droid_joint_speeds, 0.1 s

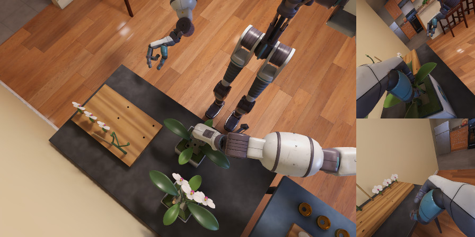R joints -45 59 -6 130 -41 -57 168, 342 -427 133, 74 27 -62, 34 -94 0, 12, tips 21 35 153, 23 81 155, 9 54 93. L joints 69 44 -88 108 80 -39 -29, 548 -1 184, 10 -9 -99, -7 99 -10, 0, tips 22 -46 152, 24 -72 154, 8 -56 79. Torso joints 567. Base. Camera 786 56 1147, -26 -19 -95, -59 81 0

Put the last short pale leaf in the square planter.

[0.00, 0.00, 0.00, 0.00, 0.00, 0.00, 0.00, 0.90, 0.000, 0.000, 0.000, 0.000, 0.000, 0.000, 0.000, 0.000, 0.000, -0.03, -0.01, -0.01, -0.05, 0.00, 0.03, -0.05, 1.00, 0.000, 0.000, 0.000, 0.000, 0.000, 0.000, 0.000, 0.000, 0.000, 0.000, 0.000, 0.000, 0.00]
